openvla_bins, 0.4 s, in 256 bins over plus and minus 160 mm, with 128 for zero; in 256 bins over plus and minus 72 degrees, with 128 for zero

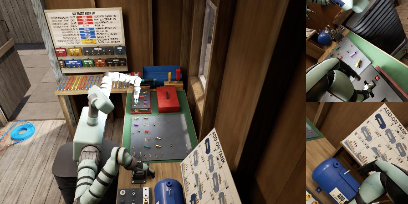R -51 371 1170, 2 80 60, 100 -5 3, 81, tips 13 -10 103, 18 89 104, 3 90 105. L -151 9 2102, 1 78 62, -6 -62 78, 16, tips 13 -19 104, 13 -58 105, 6 -37 55. Base. Camera 1359, -2 -80 -60

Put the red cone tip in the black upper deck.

128 128 128 128 128 128 255 128 128 128 128 128 128 128 128 128 150 150 69 128 135 133 76 128 128 128 128 127 128 128 129 132 128 128 128
